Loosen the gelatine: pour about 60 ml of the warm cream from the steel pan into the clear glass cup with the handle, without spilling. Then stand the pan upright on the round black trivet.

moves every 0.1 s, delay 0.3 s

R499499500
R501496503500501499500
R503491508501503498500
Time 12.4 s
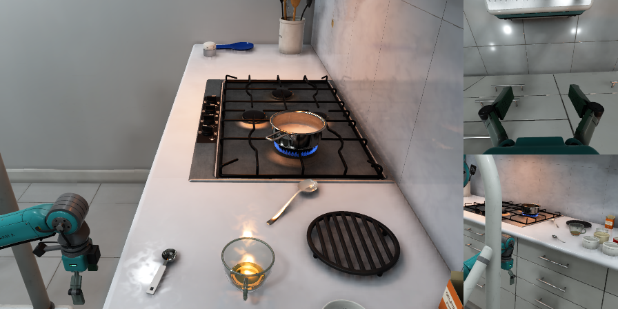C530 R408699429500600500502500600096

R507481516502505496500
R511471524503507494500
R512464530505508493500
R513460532506509492500
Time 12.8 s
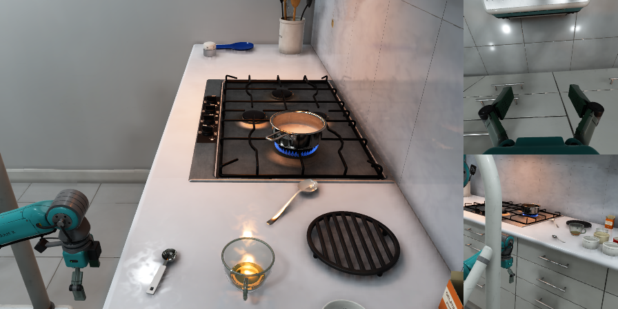C530 R409696431502600501505499600096

R513458531506509492500
R512456530506508491500
R511455530506508490500
R511455529507507490494
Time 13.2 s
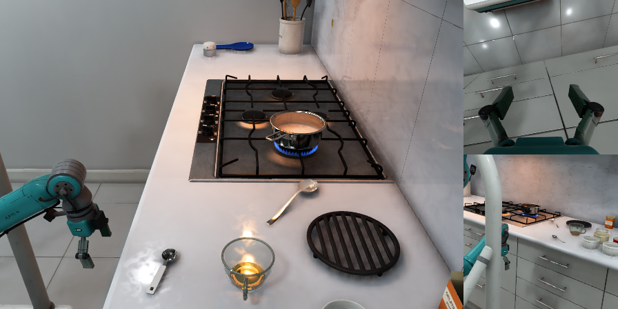C530 R415680445514599506517492598096

R512454527508507490500
R513453526508508490485
R514454525508509489500
R516454524509509488481
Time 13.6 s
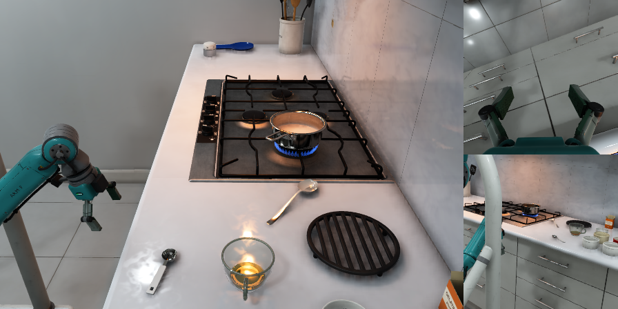C530 R421660458530595512527479594096

R518455521510509488500
R521457519510509488491
R524461516510510488500
R526464514510511488492
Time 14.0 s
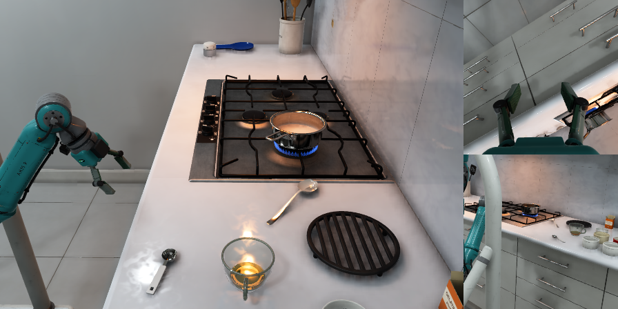C530 R428640469548586518534463586073

R529467511510511488500
R531470509510511488493
R534473507510511488500
R537475506509511488493
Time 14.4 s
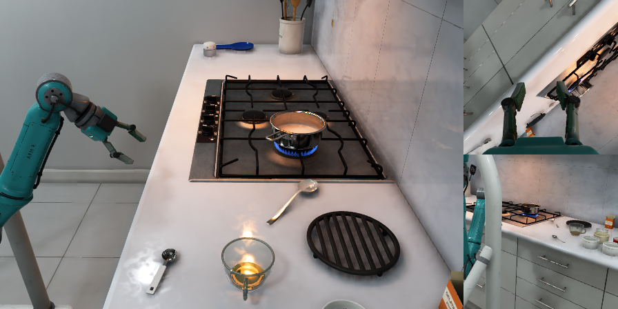C530 R439623476565573521539444573057

R539478504509512489500
R541480502510512488496
R544483500510511488500
R547487499509511488500
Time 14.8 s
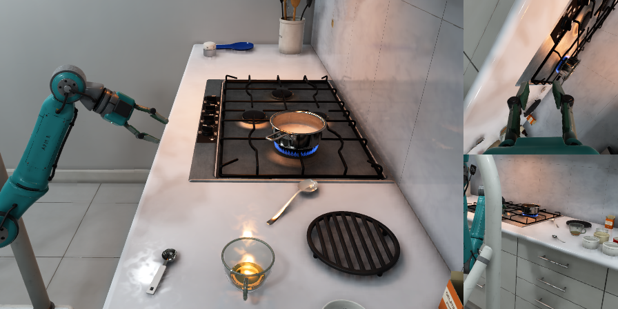C530 R456612479580558517540428557044

R549492498509511487500
R551496496509510486500
R552502495508509487500
R551508495508507487500
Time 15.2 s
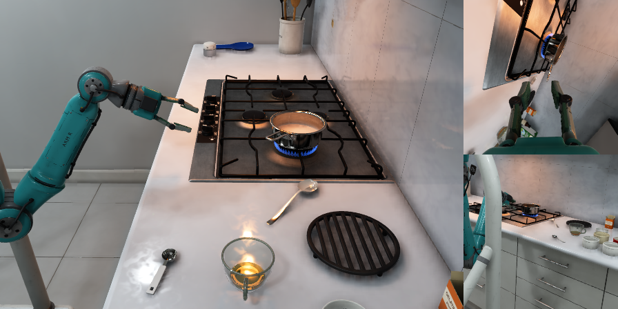C530 R474606479589543511536416541040

R548514495508505488500
R543519495507503489500
R533519495505502491500
R520515496503501494500
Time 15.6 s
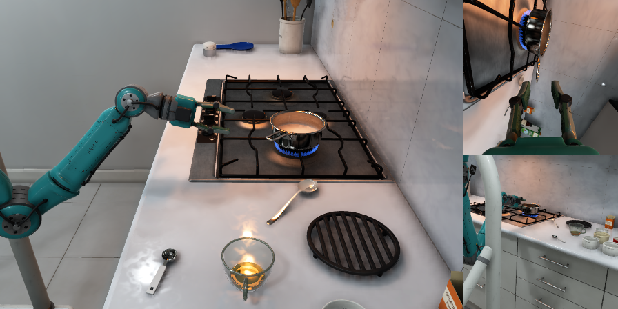C530 R500607477597522502521405523040

R510509498
hold
hold
hold
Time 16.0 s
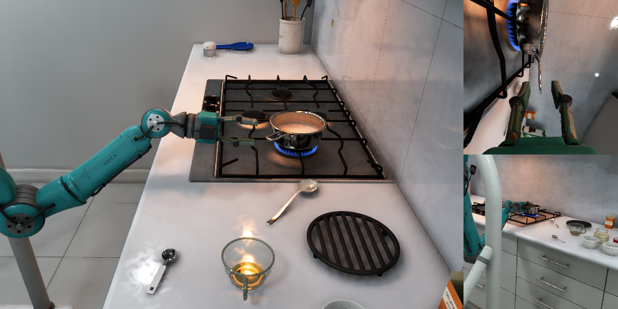C530 R513614476599511500511402516040

hold
R499499499
R498498499
R498498499
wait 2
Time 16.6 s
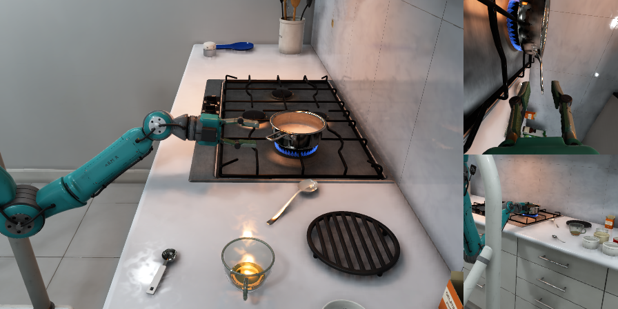C530 R513615475599511500511402516040

R504499501
R511500503501500500494
R520501504
R527502504500500500485
R530502503
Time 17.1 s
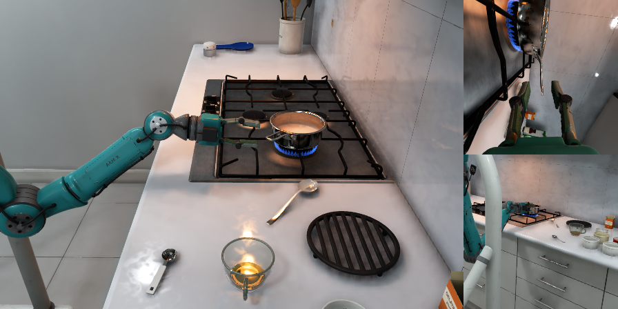C530 R515615476599511500511402516040

R529502501500500500492
R521501500
R513500500
R506499500
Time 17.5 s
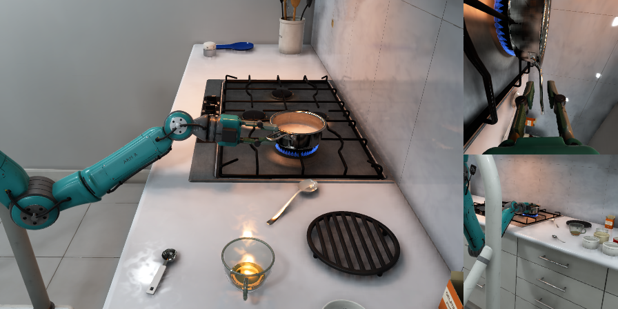C530 R528617477599511500511402516023

hold
hold
R498498500500500500478
hold
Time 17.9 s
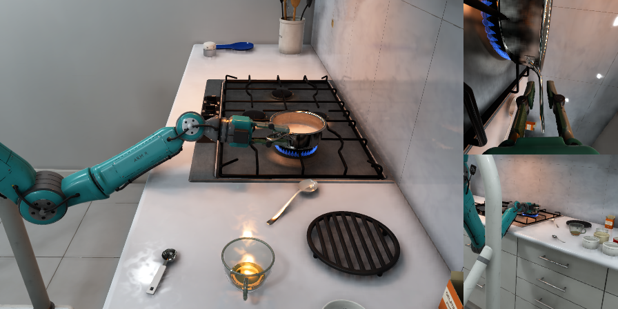C530 R533617477599511500511402516022

hold
hold
hold
hold
hold
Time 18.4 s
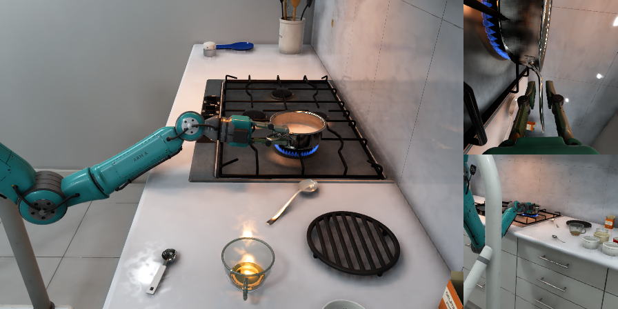C530 R533617478599511500511402516013

hold
hold
hold
hold
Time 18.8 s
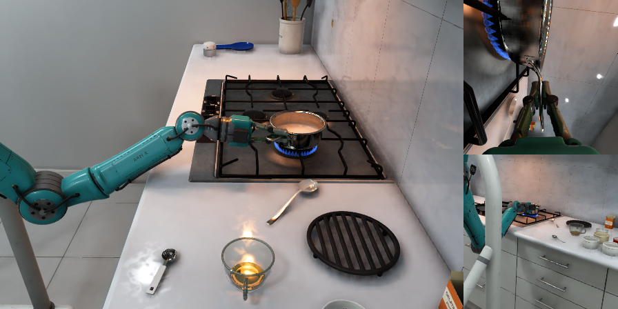C530 R533617478599512500511402516005

hold
R499495500
R499491500
R499484500
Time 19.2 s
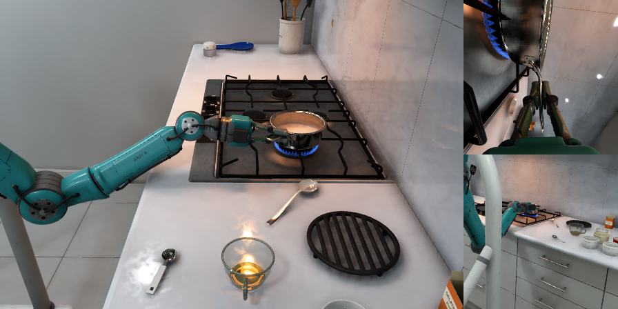C530 R533617478599512500511402516005

R499478500
R499475499502500498500
R499476499
R499482499
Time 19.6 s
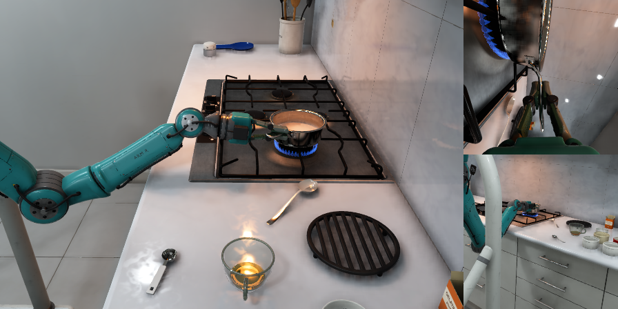C530 R533614478599512500512402517005

R499488500502500498500
hold
hold
hold
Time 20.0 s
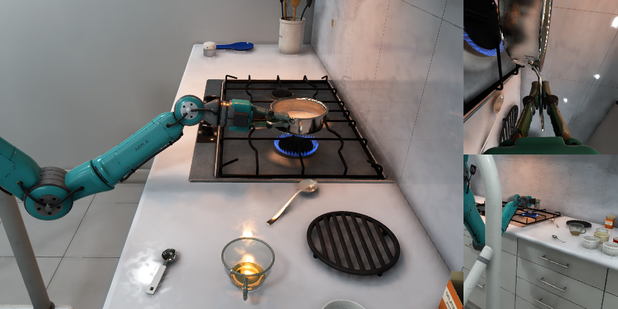C530 R533606478599512500512402517005

R496497496501501499500
R493497492501502500500
R489497486501504500500
R486497481501505499500
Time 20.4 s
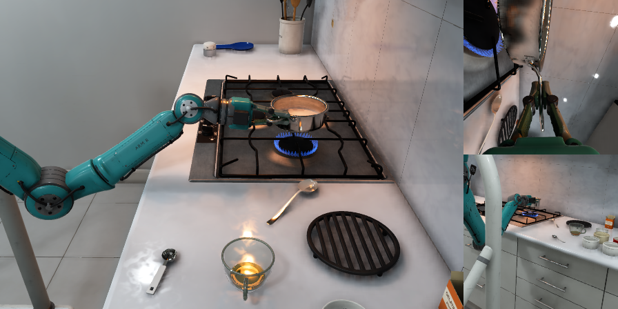C530 R533605478599511500511402516005

R480496475501507499500
R475496470501509500500
R472496465501510501500
R471495462501511500500
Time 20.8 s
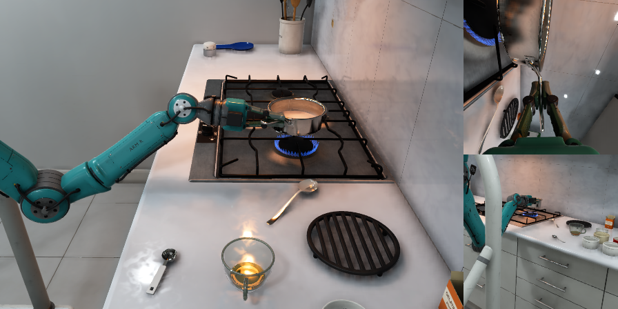C530 R529604472599512495512402516005

R470495461501511500500
R470495462500512500500
R471495462500512500500
R471496463501512500500
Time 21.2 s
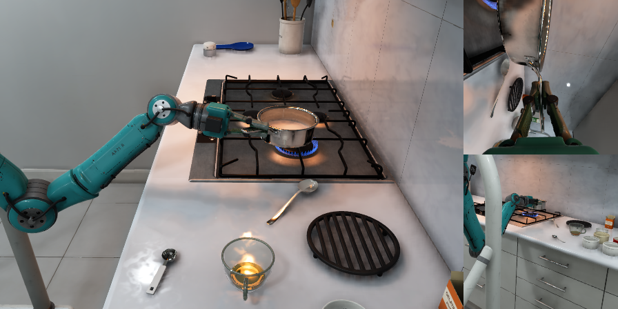C530 R517603457597514481516402514005

R471495463501512500500
R472495464500512500500
R473496464500511500500
R474496464500511500500
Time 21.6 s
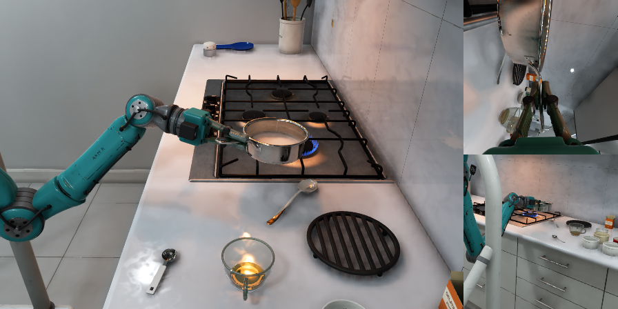C530 R505602443593515466520403512005

R475495465500512501500
R475495465500512500500
R476495466500512500500
R477495466500512500500
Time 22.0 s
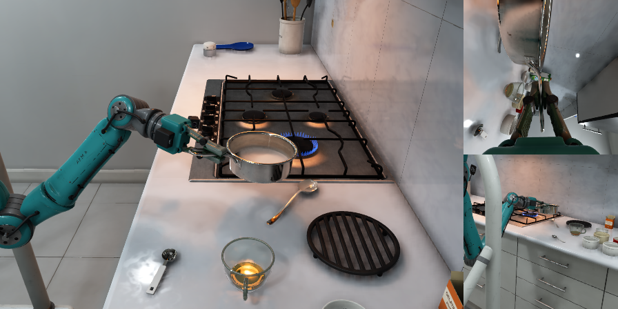C530 R492601425584517449525404509005

R478495466500511500500
R480494467500510502500
R482491468499509505500
R485488469499508507500
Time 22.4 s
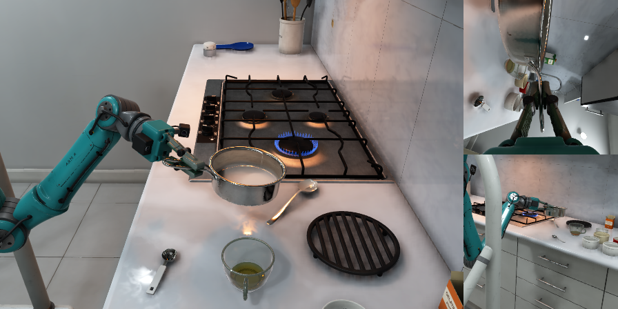C530 R482600412575518436529404506005

R489485470499507509500
R492483472499506511500
R495482474499505513500
R498481475500504514500
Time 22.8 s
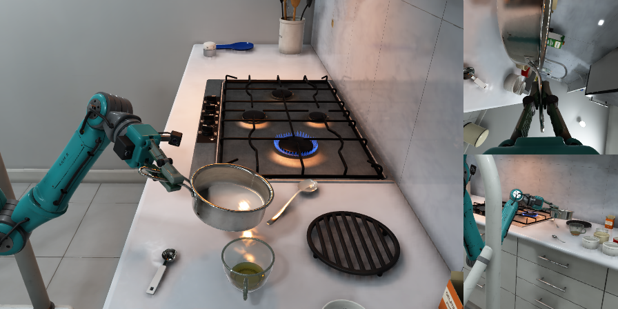C530 R473597395561524425538408502005

R501482477500503513500
R502484481499502511500
R502488487499502508500
R501492492500501505500
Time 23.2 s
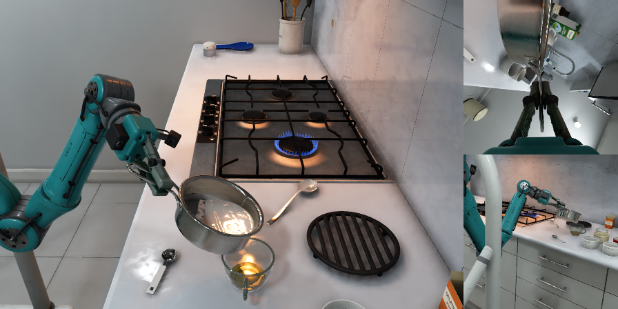C530 R471591385550534420556417500005

hold
hold
hold
hold
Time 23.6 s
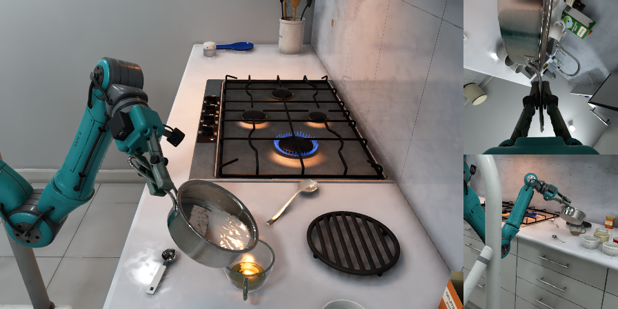C530 R472585377540542419570429498005

R499498500499501498500
hold
R499498500500500499500
hold
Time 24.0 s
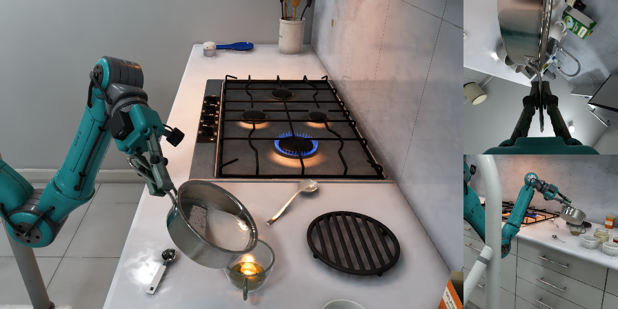C530 R472585377540542419570429498005

hold
hold
hold
hold
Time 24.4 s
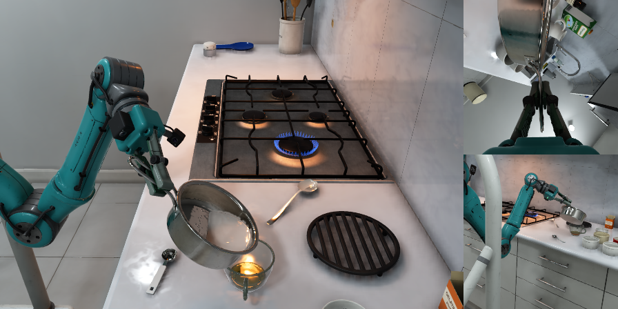C530 R472585377540541418570429498005

hold
hold
hold
hold
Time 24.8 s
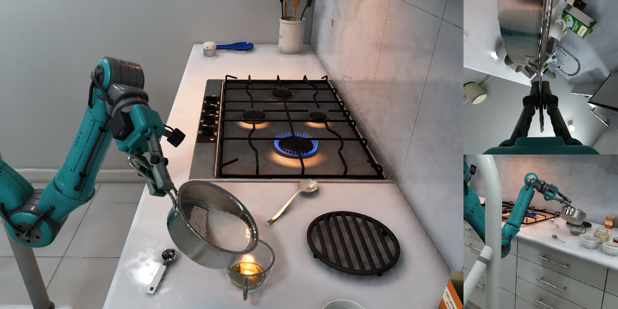C530 R472585377540541418570429498005

hold
hold
hold
R501495501499500502500
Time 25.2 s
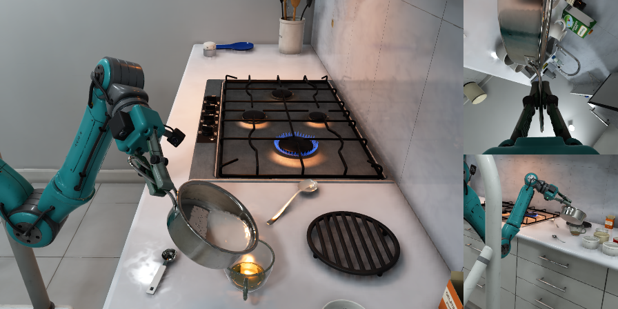C530 R472585377540541418570429498005

R503492502499500504500
R504490502500500504500
R504491501500500504500
R503493500500500503500
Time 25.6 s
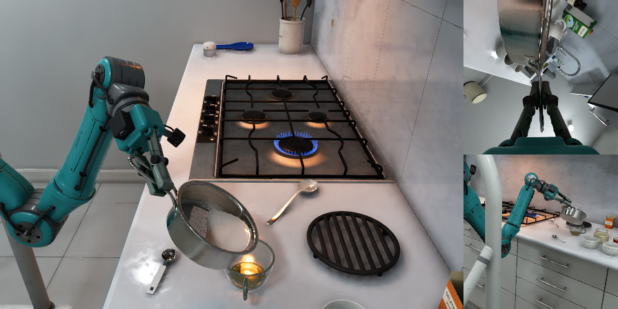C530 R472585377540542418571429498005

R502495500500500501500
R501496500500500501500
R501496500500500501500
R501496500500500501500
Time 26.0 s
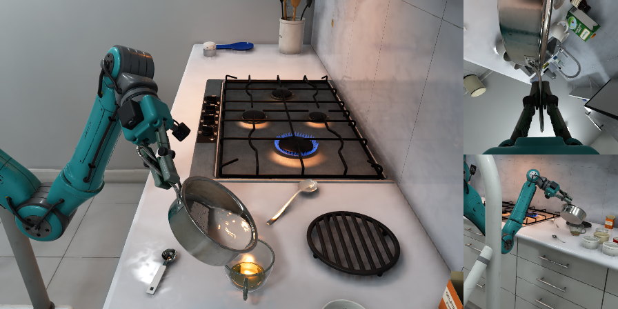C530 R475582377536545418577436498005

R501496500500500501500
R502496500500500501500
R502496501500500501500
R501496501500500501500
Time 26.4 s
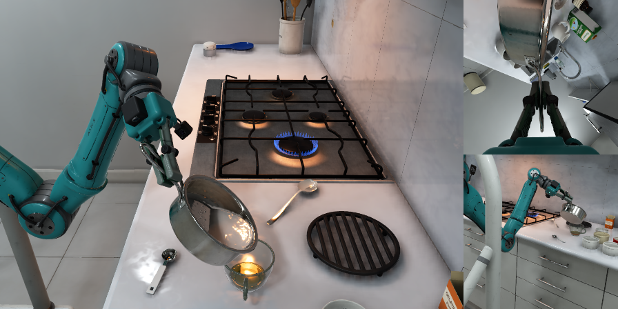C530 R476581377534546418579438498005

R501496500500500502500
R502496500500500502500
R502496500500500501500
R502496500500500501500
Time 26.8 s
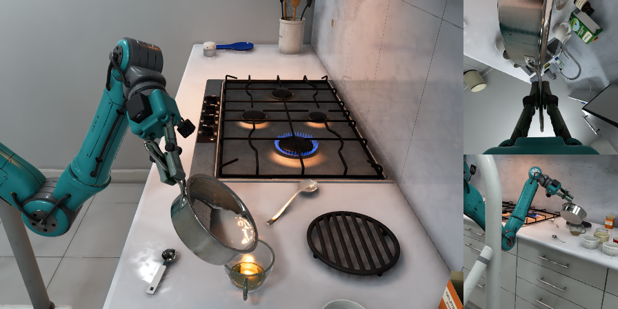C530 R477580377533547418581441498005

R502495500500500502500
R502495500500500502500
R502496500500500502500
R503496500500500502500
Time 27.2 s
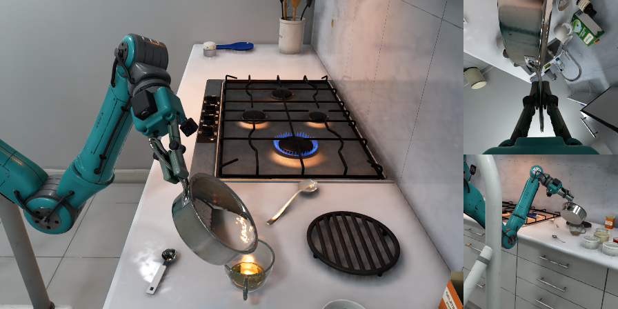C530 R479579377530549418583445498005

R503496500500500502500
R503496501500500502500
R503496501500500502500
R503495500500500503500
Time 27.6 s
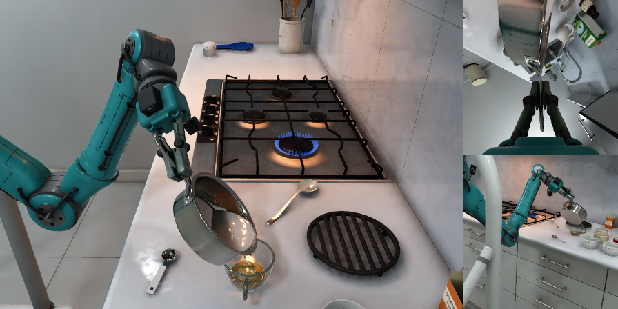C530 R480578377528550418586449498005

R503495500500500503500
R502497500
hold
hold
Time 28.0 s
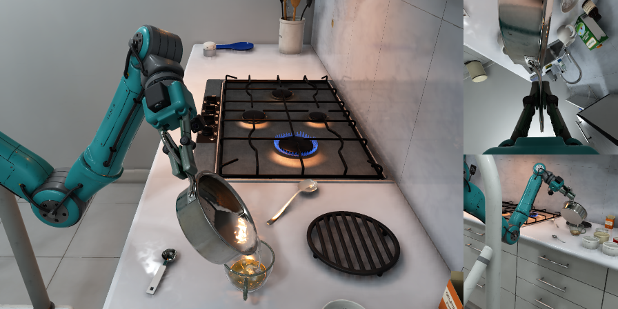C530 R482577377525552418589454498005

hold
hold
hold
hold
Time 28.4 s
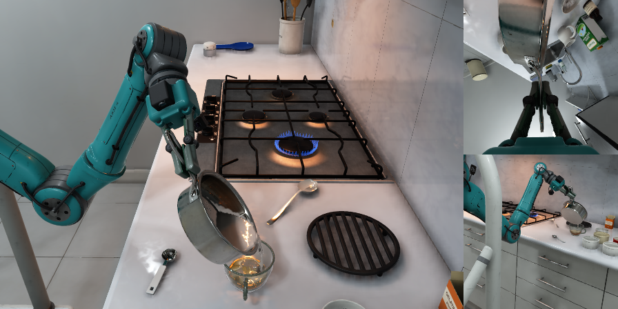C530 R483577377524552418589455498005

hold
hold
hold
hold
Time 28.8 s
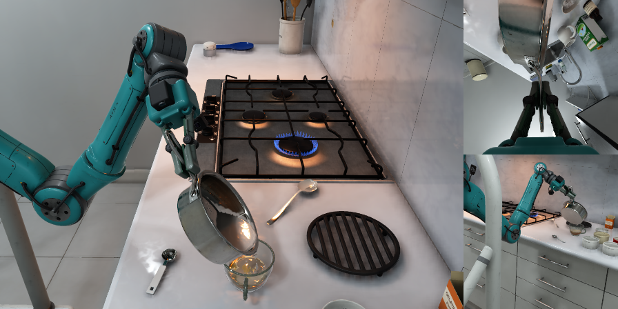C530 R483577377524552418589455498005

hold
hold
hold
hold
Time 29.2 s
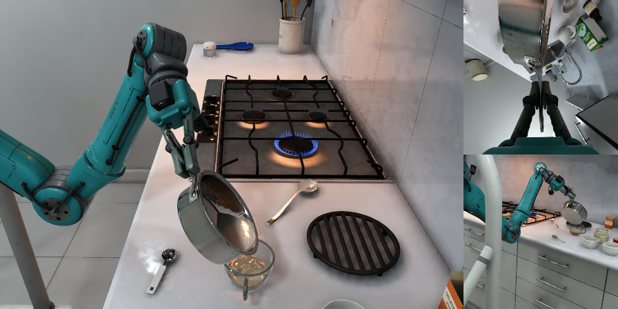C530 R483577377524552418589455498005

hold
hold
hold
hold
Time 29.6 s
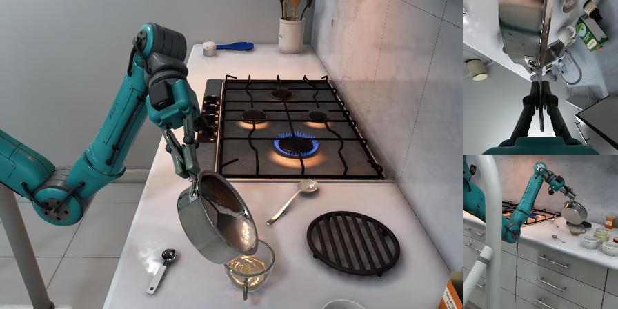C530 R483577377524552418589455498005

hold
hold
hold
hold
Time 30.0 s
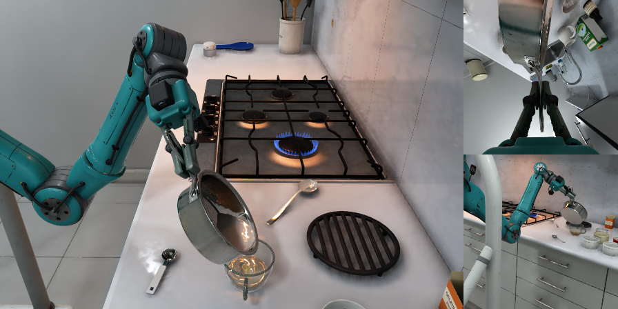C530 R483577377524552418589455498005

hold
hold
hold
hold
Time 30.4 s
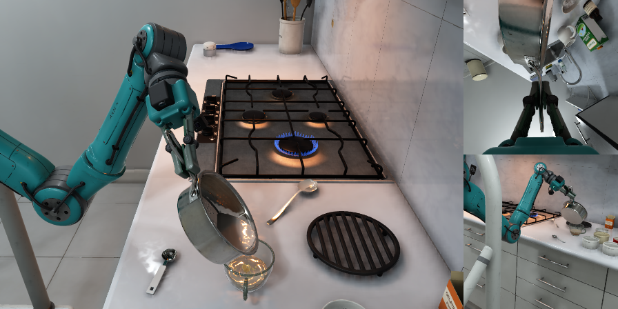C530 R483577377524552418589455498005

hold
hold
hold
hold
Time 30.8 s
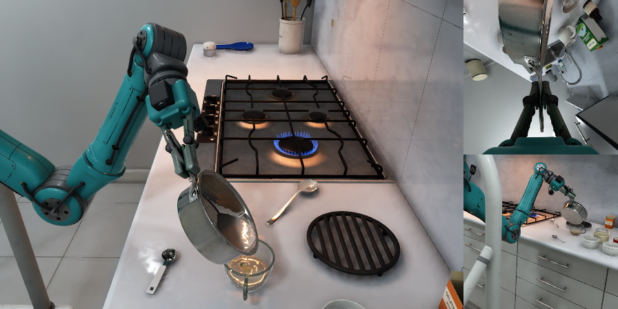C530 R483577377524552418589455498005

hold
hold
hold
hold
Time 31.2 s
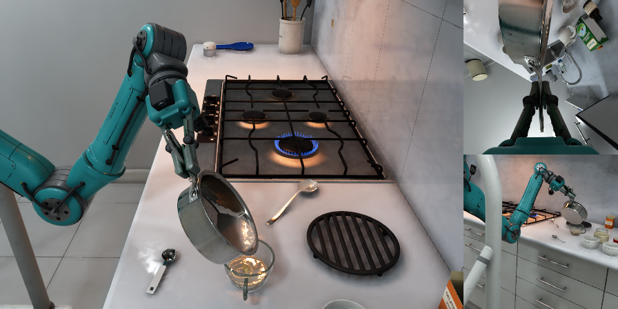C530 R483577377524552418589455498005

hold
hold
hold
hold
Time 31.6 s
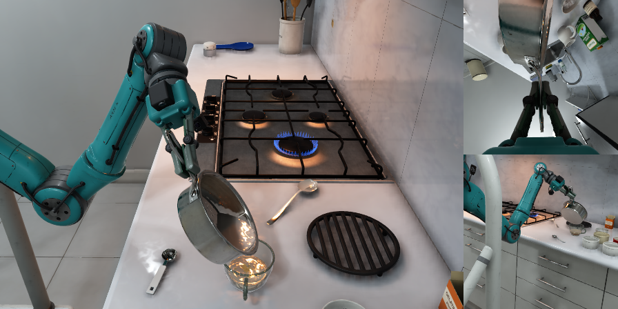C530 R483577377524552418589455498005

hold
hold
hold
hold
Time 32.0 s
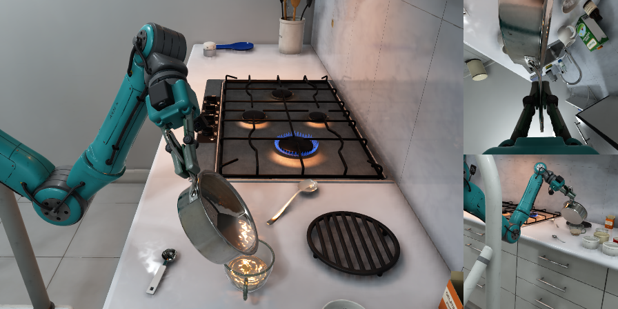C530 R483577377524552418589455498005

hold
hold
hold
hold
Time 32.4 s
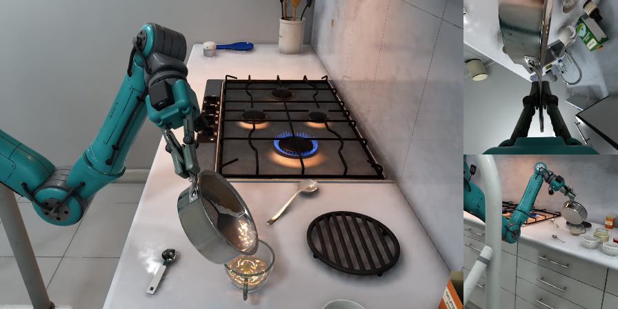C530 R483577377524552418589455498005

hold
hold
hold
hold
